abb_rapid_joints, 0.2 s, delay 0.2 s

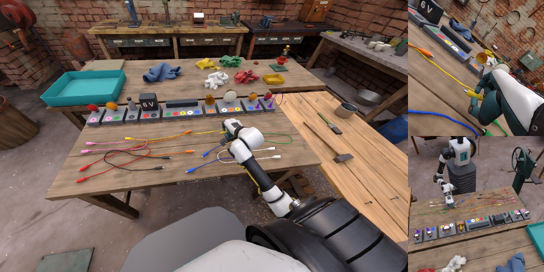R joints -3 28 121 8 -55 24, 484 -337 845, 36 -3 -93, 93 -9 36, 2, tips 20 34 107, 19 57 108, 7 45 63, -10 43 56, -22 42 51. Torso joints 297. Base. Camera 98 -35 1391, 57 -27 -77, -39 -92 3
MoveAbsJ [-3.4,28.1,121.0,8.5,-55.4,23.8], vmax, fine, tool0;
g_MoveTo 2.3;
Set_thumb [19.7,33.9,107.0];
Set_index [19.0,57.2,108.2];
Set_middle [6.7,45.2,62.9];
Set_ring [-10.0,42.9,55.9];
Set_little [-22.0,42.1,50.8];
Set_torso [297.1];
Set_base [0.0,0.0,0.0];

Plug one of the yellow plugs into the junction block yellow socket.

MoveAbsJ [1.4,35.7,112.6,16.8,-45.9,4.2], vmax, fine, tool0;
g_MoveTo 0.2;
Set_thumb [20.8,47.4,99.4];
Set_index [20.9,45.4,100.5];
Set_middle [6.7,45.2,63.3];
Set_ring [-10.0,42.6,56.3];
Set_little [-21.7,42.2,50.7];
Set_base [-0.1,0.0,0.0];
